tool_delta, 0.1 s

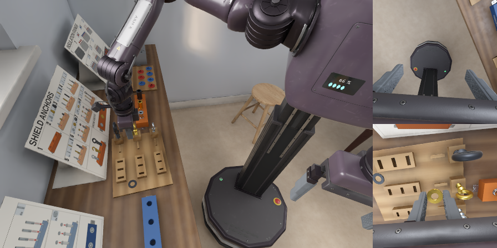R -193 604 484, 0 100 0, -22 0 98, 28. L 275 345 121, 0 100 0, -92 0 39, 110. Base. Camera 730, 4 75 67, 100 -5 0

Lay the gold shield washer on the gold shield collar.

R490550491500500500474 L500500500500500500500 B500500500
